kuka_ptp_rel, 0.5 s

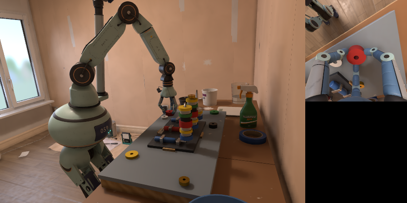R joints -35 31 115 -11 27 14, 341 256 837, 0 0 -100, 86 50 0, 44, tips 0 -30 147, 26 15 147, -27 15 147. Torso joints 263. Base. Camera 713 -818 1196, -39 88 -25, 92 38 -8

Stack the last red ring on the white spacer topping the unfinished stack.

PTP_REL {A1 0.15, A2 -2.00, A3 -0.01, A4 0.70, A5 1.93, A6 -0.93}
GRIP(28.3)
SET_thumb({thumb_x 0.0, thumb_y 2.5, thumb_z -0.8})
SET_index({index_x -2.6, index_y -1.6, index_z -0.8})
SET_middle({middle_x 3.2, middle_y -1.3, middle_z -0.8})
